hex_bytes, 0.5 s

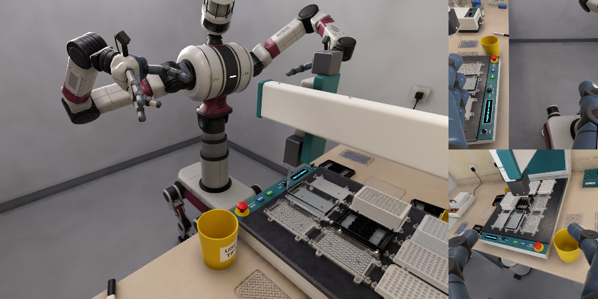R -134 141 575, 89 35 -30, -40 27 -87, 104, tips 0 -63 145, 23 98 133, 0 59 147, -23 98 133. L 300 176 908, -77 33 -54, -56 3 83, 126, tips 0 76 145, 23 -74 147, 0 -74 147, -23 -74 147. Camera 566, 0 47 88, 100 1 0

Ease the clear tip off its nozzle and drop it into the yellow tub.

6787FCB9B70A80B74570980087B809800800800800715805800800800800800800800800800000800800800800800800800800800800800800
